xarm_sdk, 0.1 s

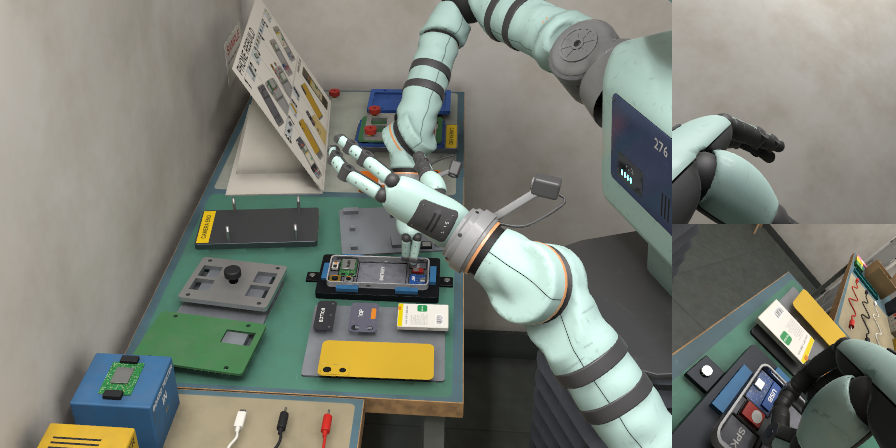R 333 -256 36, 0 0 -100, 35 94 0, 0, tips 15 35 90, 16 42 91, 5 38 53. L 483 127 452, 16 -97 17, -89 -22 -39, 81, tips 13 10 103, 18 -89 104, 3 -89 105. Base. Camera 684 901 872, -16 -83 -53, -98 22 -4
right.set_servo_cartesian([333.2, -256.1, 36.3, -179.9, 0.0, 159.4])
right.set_gripper_position(0)
right.move_thumb(14.5, 35.1, 90.4)
right.move_index(16.4, 41.8, 91.3)
right.move_middle(5.2, 37.8, 53.1)
left.set_servo_cartesian([482.6, 126.6, 452.3, -66.2, -64.6, 167.6])
left.set_gripper_position(850)
left.move_thumb(12.7, 10.3, 103.3)
left.move_index(17.8, -89.0, 104.3)
left.move_middle(3.4, -89.5, 105.3)
base.move(0.0, 0.0, 0.0)

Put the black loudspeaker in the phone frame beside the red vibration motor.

right.set_servo_cartesian([329.9, -262.7, 36.9, -179.9, -0.1, 160.2])
right.set_gripper_position(2)
right.move_thumb(16.0, 41.6, 84.4)
right.move_index(18.3, 37.3, 85.3)
right.move_middle(5.2, 36.7, 54.1)
left.set_servo_cartesian([482.5, 126.7, 452.1, -66.2, -64.7, 167.6])
base.move(-0.2, -0.1, 0.0)
